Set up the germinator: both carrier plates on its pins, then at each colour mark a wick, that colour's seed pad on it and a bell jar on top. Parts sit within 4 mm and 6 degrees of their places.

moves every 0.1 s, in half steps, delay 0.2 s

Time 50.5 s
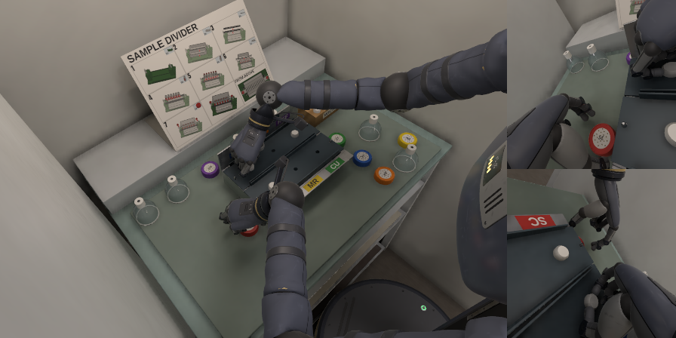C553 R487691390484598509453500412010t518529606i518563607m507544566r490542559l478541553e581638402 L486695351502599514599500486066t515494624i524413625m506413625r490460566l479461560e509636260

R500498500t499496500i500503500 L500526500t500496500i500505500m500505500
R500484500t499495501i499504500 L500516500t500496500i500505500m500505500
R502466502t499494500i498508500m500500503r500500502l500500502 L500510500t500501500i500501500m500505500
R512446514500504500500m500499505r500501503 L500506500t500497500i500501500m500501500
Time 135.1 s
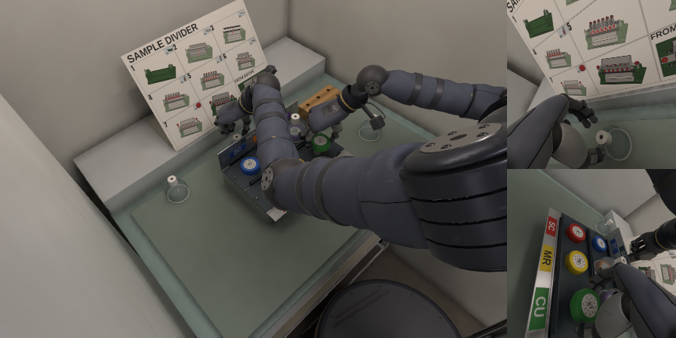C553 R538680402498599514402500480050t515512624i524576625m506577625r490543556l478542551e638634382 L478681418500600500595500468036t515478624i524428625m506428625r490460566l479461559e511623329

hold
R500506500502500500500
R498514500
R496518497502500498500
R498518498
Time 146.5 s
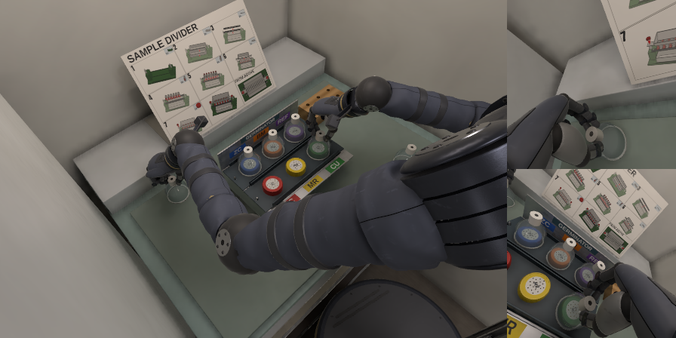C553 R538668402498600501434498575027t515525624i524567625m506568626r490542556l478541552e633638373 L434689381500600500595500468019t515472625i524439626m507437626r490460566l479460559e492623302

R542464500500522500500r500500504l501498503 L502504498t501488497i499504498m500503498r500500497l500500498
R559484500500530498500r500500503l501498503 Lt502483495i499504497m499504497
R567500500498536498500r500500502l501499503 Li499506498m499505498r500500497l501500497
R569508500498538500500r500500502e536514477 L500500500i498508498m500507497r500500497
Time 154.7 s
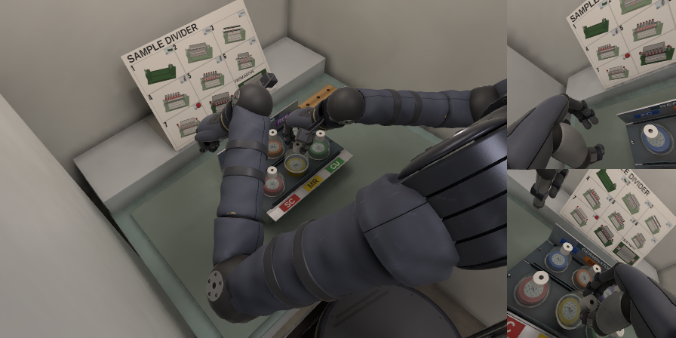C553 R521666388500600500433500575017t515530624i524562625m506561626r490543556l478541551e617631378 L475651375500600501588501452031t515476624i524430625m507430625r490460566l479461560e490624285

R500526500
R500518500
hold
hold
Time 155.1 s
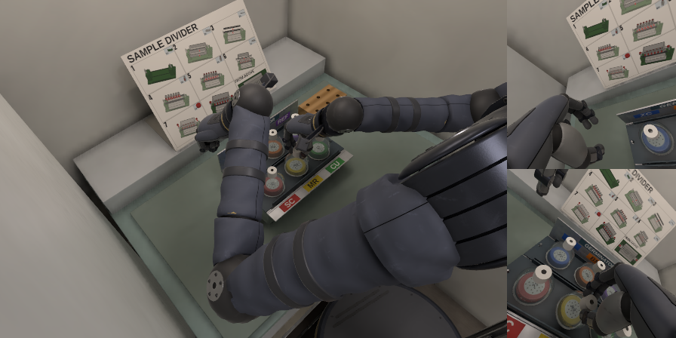C553 R521671388500600502433498575017t515530624i524562625m506561626r490543556l478541551e618632377 L475651375500600501588501452031t515476624i524430625m507430625r490460566l479461560e490624285

hold
Rt500507498i499496499m500496498
R500498500t499500500i500499500m500499500
Rt500499500i500502500m500501500
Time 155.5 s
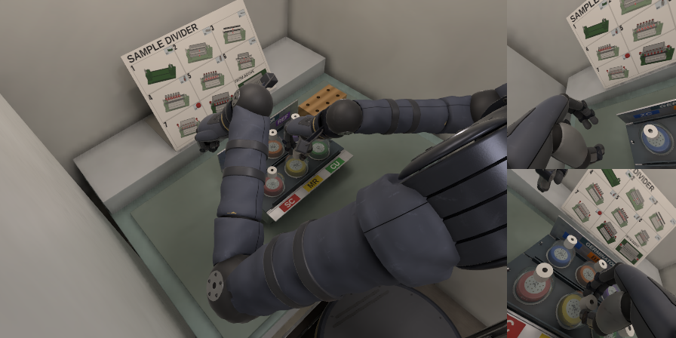C553 R521672388500600502433498575017t515529624i524562625m506561626r490543556l478541551e618632377 L475651375500600501588501452031t515476624i524430625m507430625r490460566l479461560e490624285

R500496500t500498500i500503500m500503500
R500482500t500497500i500504500m500504500
R502466500t500493500i500508500m500510500r500499502l500499502
R506450511t500485500i500515500m500516500r500497503l500499504
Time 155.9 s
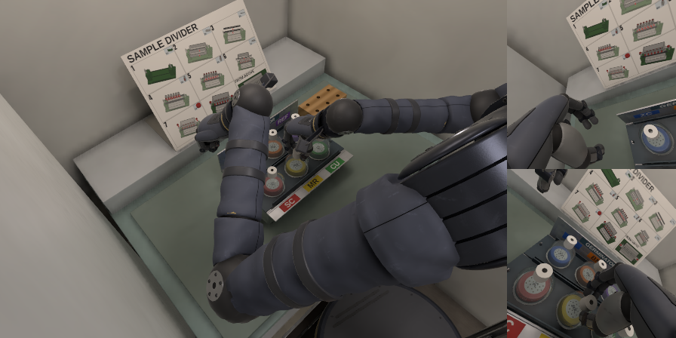C553 R521672388500600502433498575022t515527624i524564626m507563626r490543556l478541551e618632377 L475651375500600501588501452031t515476624i524430625m507430625r490460566l479461560e490624285

R513440524t500484500i500517500m500518500r500498506l500499503
R527444548t500489500r500499504l501499505
R540452571498500500500e533482549
R548464586r500500502l501499504e543480553
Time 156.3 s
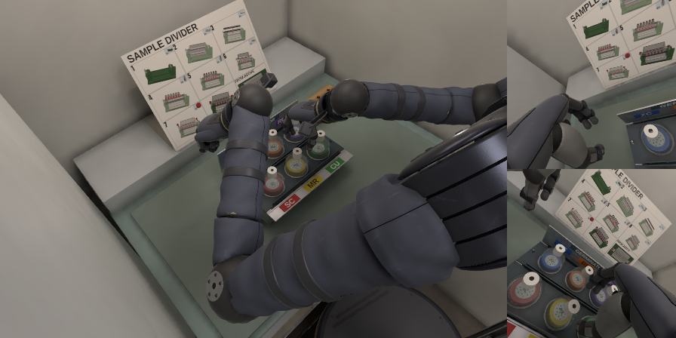C553 R523660391499600502433498575055t515512625i524581626m507582626r490540561l478540555e618630380 L475651375500600501588501452031t515476624i524430625m507430625r490460566l479461560e490624285

R550472590498500500500r500500502l500500502e546480545
R548480586r500500502
R545484579r500500502
R536490560r500500502
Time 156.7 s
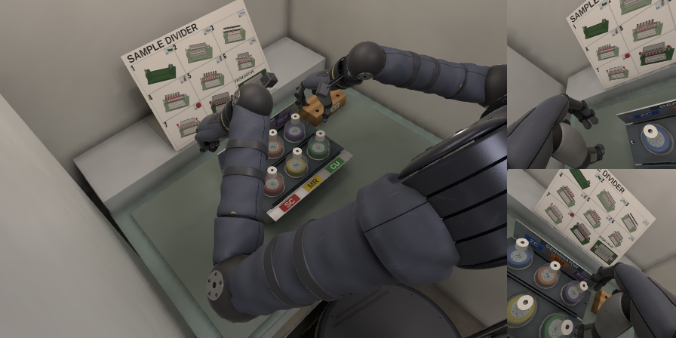C553 R533653410500600501434499575061t515509625i524584626m507585626r490540564l478539559e627626390 L475651376500600501588501452031t515476624i524430625m507430625r490460566l479461560e490624285

R524494542498500500500
R511498522
hold
hold
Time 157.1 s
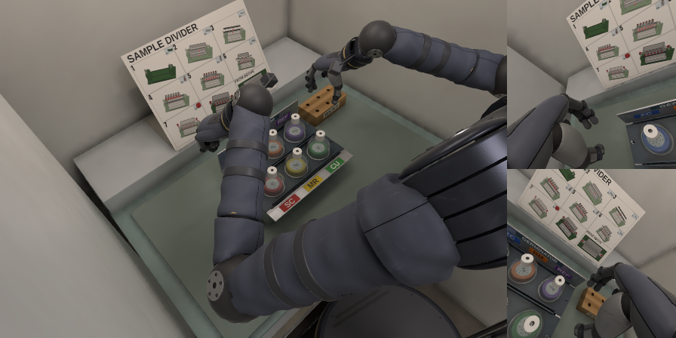C553 R540651422500600500433500575061t515509625i524584626m507585626r490540566l478539559e634624395 L475651375500600501588501452031t515476624i524430625m507430625r490460566l479461560e490624285

hold
hold
hold
hold
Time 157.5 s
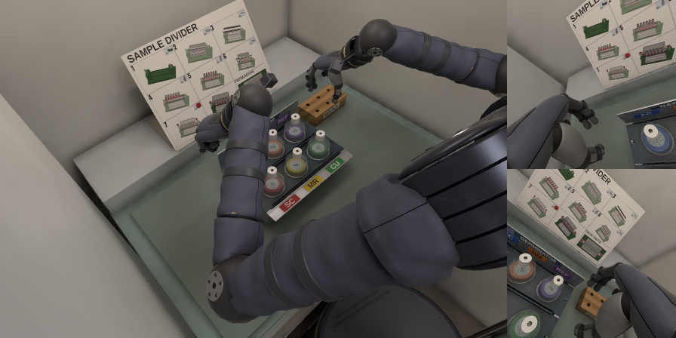C553 R540651422500600500433500575061t515509625i524584626m507585626r490540566l478539559e635624395 L475651375500600501588501452031t515476624i524430625m507430625r490460566l479461560e490624285

hold
hold
hold
hold
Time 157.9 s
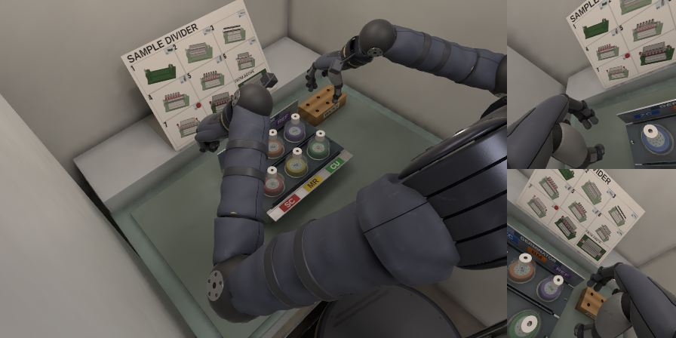C553 R540651422500600500433500575061t515509625i524584626m507585626r490540566l478539559e634624395 L475651375500600501588501452031t515476624i524430625m507430625r490460566l479461560e490624285

hold
hold
hold
hold
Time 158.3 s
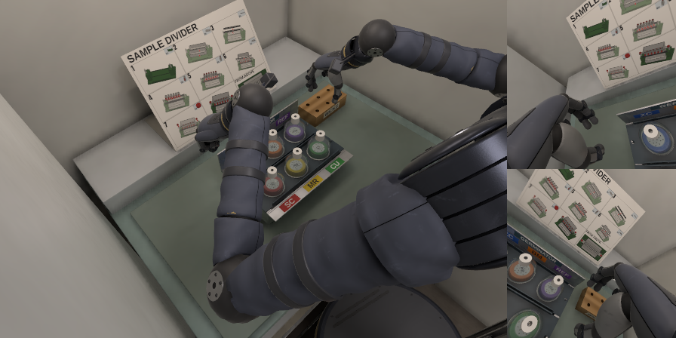C553 R540651422500600500433500575061t515509625i524584626m507585626r490540566l478539559e634624395 L475651375500600501588501452031t515476624i524430625m507430625r490460566l479461560e490624285

done
